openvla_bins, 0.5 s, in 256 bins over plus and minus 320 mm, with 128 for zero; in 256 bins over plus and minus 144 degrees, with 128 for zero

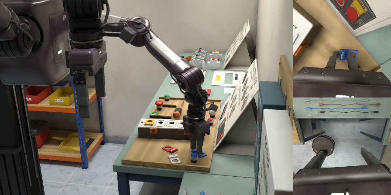R -114 8 796, 4 93 36, -14 36 -92, 110. L 188 191 1414, 5 93 35, 47 29 -84, 30. Base. Camera 711, -4 -93 -35

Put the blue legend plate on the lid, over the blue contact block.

128 128 128 128 128 128 255 128 125 127 128 128 128 0 128 128 128
